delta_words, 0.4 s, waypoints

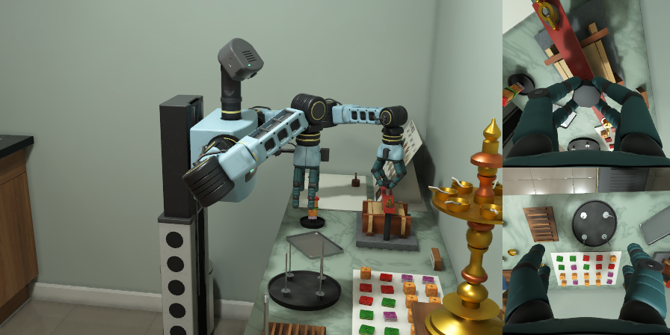R 138 481 1359, 0 100 0, 19 0 98, 112, tips 19 -66 131, 19 66 131, -19 66 131, -19 -66 131. L 453 592 1798, -1 100 0, 81 1 -59, 14, tips 19 16 130, 19 -15 130, -19 -17 131, -19 19 131. Base. Camera 776, 0 29 96, 100 0 0

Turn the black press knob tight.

R away 1 tipaway 0r500500500 L up 1 away 1 cw 20 close 14t499478490i500531481m500535480r500465480 B500500500
